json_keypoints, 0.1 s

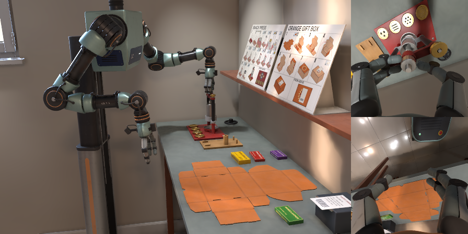R 216 -249 128, 14 0 -99, 0 100 0, 74, tips 0 -46 145, 12 45 147, -12 45 147. L 437 493 243, 0 1 -100, 22 98 1, 28, tips 0 23 130, 12 -22 131, -12 -23 131. Base. Camera 513 -1608 645, -13 96 -25, 99 13 -4
{"right": {"points": [199.0, -248.8, 246.5, 215.6, -295.6, 127.5, 215.7, -201.6, 127.7], "thumb": [0.0, -46.1, 145.2], "index": [11.5, 45.0, 146.7], "middle": [-11.5, 44.9, 146.7]}, "left": {"points": [437.3, 492.0, 362.6, 442.6, 516.5, 242.7, 431.8, 469.2, 242.4], "thumb": [0.0, 23.2, 129.6], "index": [11.5, -22.0, 130.8], "middle": [-11.5, -22.8, 131.4]}, "base": [0.0, 0.0, 0.000]}

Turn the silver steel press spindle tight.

{"right": {"points": [199.1, -249.0, 246.4, 215.7, -295.9, 127.5, 215.8, -201.5, 127.7], "thumb": [0.0, -46.3, 145.2], "index": [11.5, 45.3, 146.8], "middle": [-11.5, 45.2, 146.7]}, "left": {"points": [436.9, 491.9, 362.3, 429.9, 516.0, 242.5, 442.7, 468.9, 242.2], "thumb": [0.0, 23.4, 129.6], "index": [11.5, -22.1, 130.7], "middle": [-11.5, -22.7, 130.4]}, "base": [0.0, -0.1, 0.000]}
